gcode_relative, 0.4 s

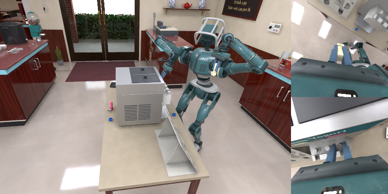R 470 -107 336, 38 -20 -90, -50 -87 -1, 21. L 359 296 525, 16 -4 -99, -22 -97 1, 13. Base. Camera 1434 844 944, -55 -66 -52, -78 62 3

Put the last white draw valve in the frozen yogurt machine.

T1 G91 G1 X0.0 Y0.1 Z-40.0 A0.0 B0.0 C0.0 S0.0
T2 G91 G1 X0.0 Y0.0 Z0.0 A0.0 B0.0 C0.0 S0.2
